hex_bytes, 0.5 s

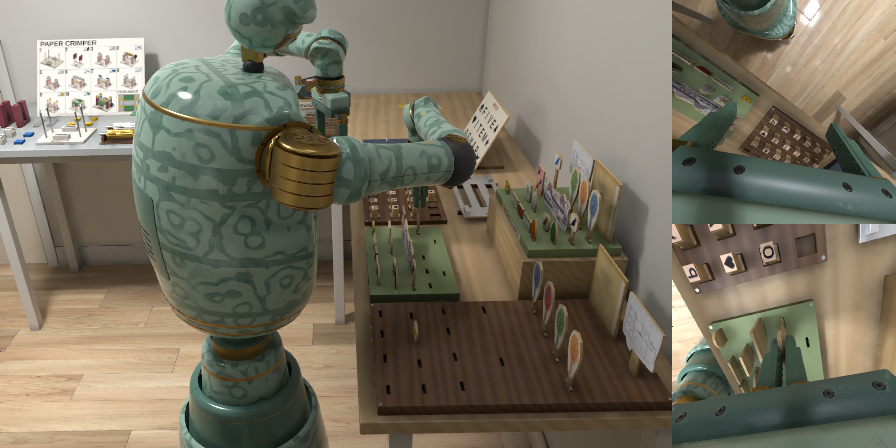R 181 664 1361, 0 100 0, 100 0 0, 6. L -24 528 1419, 0 100 0, -42 0 91, 110. Base. Camera 748, -1 47 88, 100 2 0

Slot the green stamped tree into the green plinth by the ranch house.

809801753800800800ED4800800800800800800000800800800
